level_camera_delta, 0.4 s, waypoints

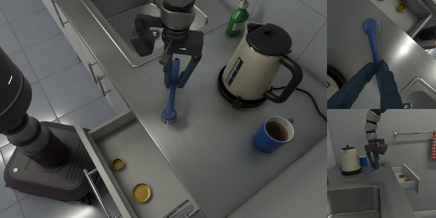R 33 589 433, -3 100 -9, -99 -2 13, 20. Camera 648, 2 87 50, 100 -2 0

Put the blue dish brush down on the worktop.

R529500569499542499480
